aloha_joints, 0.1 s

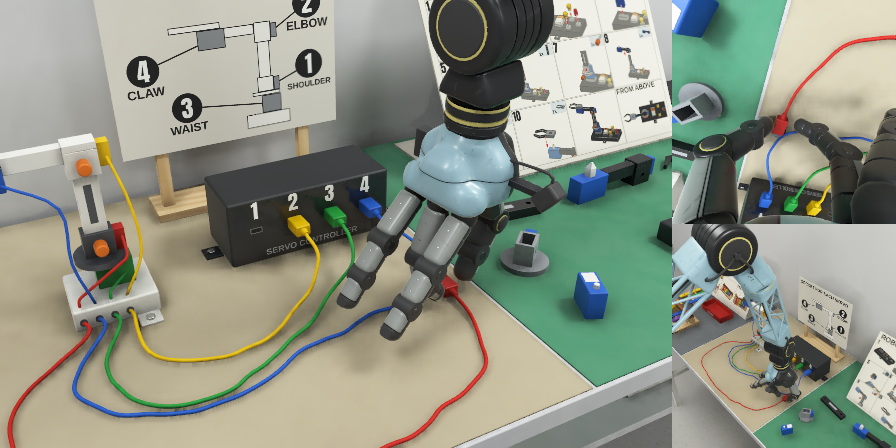R joints 37 47 11 116 -25 14 -90, 585 -268 31, 8 0 -100, 9 100 0, 27, tips 0 -26 175, 30 125 157, 0 24 178, -30 125 157. Torso joints 582. Camera 241 288 465, 59 -64 -50, -74 -67 -2
[0.654, 0.818, 0.198, 2.033, -0.439, 0.251, -1.579, 0.18, 0.000, -0.026, 0.175, 0.030, 0.125, 0.157, 0.000, 0.024, 0.178, -0.030, 0.125, 0.157, 0.582]

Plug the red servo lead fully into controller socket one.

[0.650, 0.833, 0.193, 2.027, -0.445, 0.241, -1.581, 0.18, 0.000, -0.027, 0.175, 0.030, 0.124, 0.157, 0.000, 0.024, 0.178, -0.030, 0.124, 0.158, 0.582]
